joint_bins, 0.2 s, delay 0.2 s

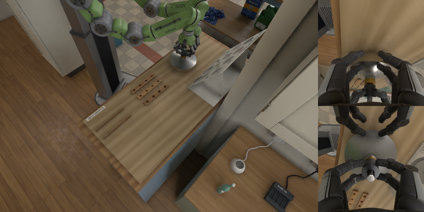R joints -26 21 31 64 111 159 134, 536 24 972, 0 0 -100, 100 5 0, 20, tips 18 -19 131, 18 17 130, -18 17 131, -18 -18 131. L joints 4 7 34 71 151 144 -51, 536 119 930, 0 -43 -90, 100 0 0, 30, tips 18 23 146, 18 -23 147, -18 -23 146, -18 23 146. Torso joints 765. Base. Camera 726 -829 1835, -18 46 -87, 92 40 2

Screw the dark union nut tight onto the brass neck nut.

128 122 143 115 136 119 55 58 128 126 128 128 130 128 128 131 128 128 126 128 128 128 128 128 128 128 128 62 128 128 128 128 128 128 128 128 128 128 128 128 128 128 128 128
